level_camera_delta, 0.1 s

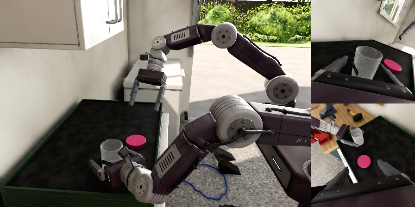R -40 372 819, -26 81 -52, -90 1 45, 103. L -145 478 618, -55 26 79, 82 0 57, 110. Camera 515, 1 41 91, 100 -2 0

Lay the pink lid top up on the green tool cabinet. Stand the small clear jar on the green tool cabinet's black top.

R500500500500500500500 L503496496
